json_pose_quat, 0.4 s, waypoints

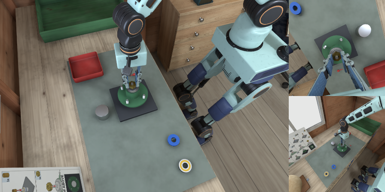R 527 10 149, 0 0 -100, 99 -16 0, 26. Base. Camera 651 425 748, -21 -48 -85, -93 35 3
{"arm": {"position": [0.527, 0.010, 0.149], "rotation": [0.001, -0.762, -0.647, 0.001], "gripper": 0.026}, "base": [0.000, 0.000, 0.000]}

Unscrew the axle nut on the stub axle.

{"arm": {"position": [0.526, 0.011, 0.148], "rotation": [0.000, -0.387, -0.922, 0.001], "gripper": 0.018}}
